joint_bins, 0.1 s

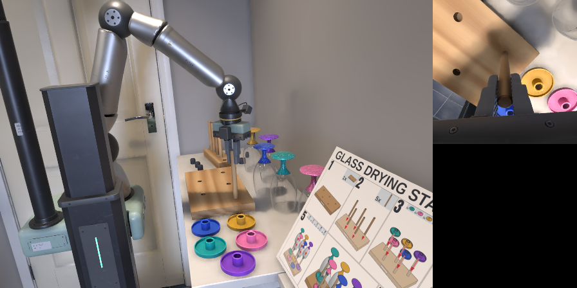R joints 92 12 -7 120 2 48 -54, -18 -406 162, 0 0 -100, -72 -69 0, 15. Torso joints 482. Base. Camera -923 -211 489, 95 -15 -28, -18 -98 -8

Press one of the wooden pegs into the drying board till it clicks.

128 129 128 129 128 127 128 0 128 128 128 128
